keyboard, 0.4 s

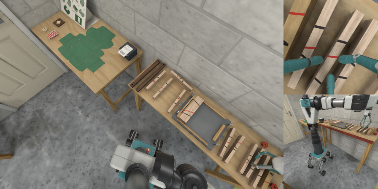R 699 910 -88, 0 100 0, -72 0 70, 35, tips 0 -24 200, 21 12 200, -21 12 199. Base. Head 20 69. Camera 1783, -1 93 37, 100 1 0

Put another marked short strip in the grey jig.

> f8 s1 x1
